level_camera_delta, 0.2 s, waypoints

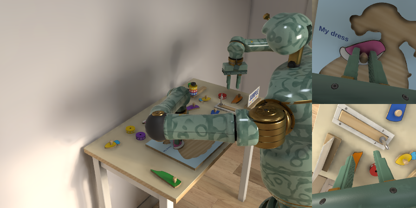R 363 705 1415, 0 100 0, -100 0 -7, 35. L 73 798 1101, 0 100 0, 49 0 87, 17. Base. Camera 826, -1 49 87, 100 3 0

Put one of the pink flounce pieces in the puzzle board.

R500500500 L500501499500500501510
